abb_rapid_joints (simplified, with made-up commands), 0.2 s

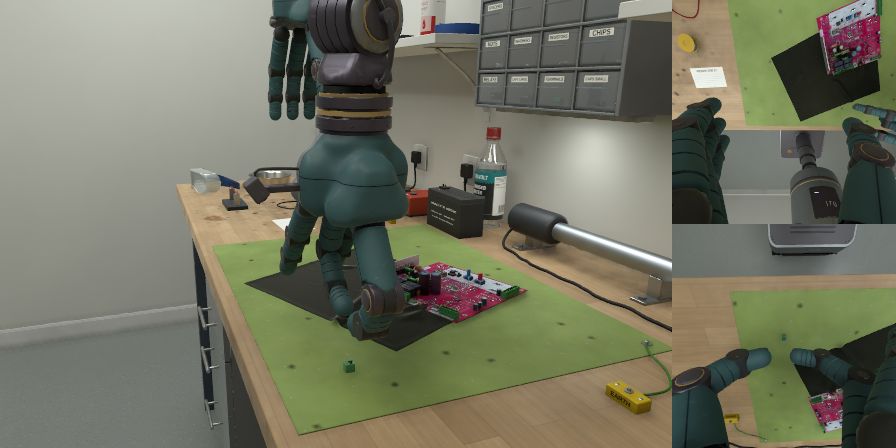R joints -4 46 -11 108 -24 27 -71, 639 -202 68, 0 3 -100, 2 100 3, 28, tips 0 -35 207, 37 164 206, 0 22 210, -37 164 206. L joints -8 34 -8 92 -19 56 102, 721 221 301, 0 0 -100, 0 -100 0, 202, tips 0 120 232, 37 -117 234, 0 -117 234, -37 -117 234. Torso joints 260. Camera 420 -761 353, 33 91 -26, 94 -34 0
T_ROB_R: MoveAbsJ [-4.2,45.9,-10.7,108.3,-23.6,27.0,-71.2], v10, fine, tool0;
T_ROB_R: g_MoveTo 28.2;
T_ROB_R: Set_thumb [0.0,-34.8,206.8];
T_ROB_R: Set_index [36.8,164.2,206.5];
T_ROB_R: Set_middle [0.0,21.7,210.5];
T_ROB_R: Set_ring [-36.8,164.2,206.5];
T_ROB_L: MoveAbsJ [-8.0,33.9,-7.9,92.1,-19.0,56.0,102.4], v10, fine, tool0;
T_ROB_L: g_MoveTo 201.7;
T_ROB_L: Set_thumb [0.0,119.6,231.8];
T_ROB_L: Set_index [36.8,-116.9,234.5];
T_ROB_L: Set_middle [0.0,-116.9,234.5];
T_ROB_L: Set_ring [-36.8,-116.9,234.5];
Set_torso [260.4];

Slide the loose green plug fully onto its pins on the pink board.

T_ROB_R: MoveAbsJ [-4.4,47.9,-11.7,108.3,-22.9,24.5,-71.7], v150, fine, tool0;
T_ROB_R: g_MoveTo 23.1;
T_ROB_R: Set_thumb [0.0,-29.8,207.8];
T_ROB_R: Set_index [36.9,164.3,206.4];
T_ROB_R: Set_middle [0.0,21.9,210.6];
T_ROB_R: Set_ring [-36.9,164.3,206.4];
T_ROB_L: MoveAbsJ [-8.0,33.9,-7.9,92.1,-19.0,56.1,102.4], v10, fine, tool0;
